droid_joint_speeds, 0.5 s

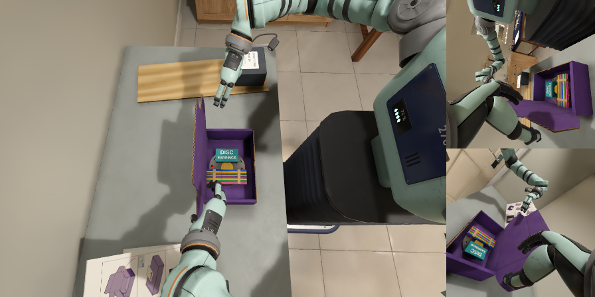R joints 36 56 -22 119 102 -75 -1, 447 -152 1021, 18 16 -97, 33 92 22, 52, tips 13 9 105, 18 73 106, 3 75 105. L joints 53 56 -36 98 134 -81 -67, 487 133 1032, 38 -35 -86, 51 85 -12, 61, tips 13 -2 105, 18 -76 105, 4 -76 105. Torso joints 286. Base. Camera 445 181 1533, 1 -33 -94, -100 -3 0

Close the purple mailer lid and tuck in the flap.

[0.17, -0.20, 0.05, -0.43, 0.62, -0.37, -1.21, 0.24, 0.000, 0.000, 0.000, 0.000, 0.000, 0.000, 0.000, 0.000, 0.000, 0.00, 0.00, 0.00, 0.01, 0.00, 0.00, 0.00, 0.24, 0.000, 0.000, 0.000, 0.000, 0.000, 0.000, 0.000, 0.000, 0.000, -0.001, 0.000, 0.000, 0.000]
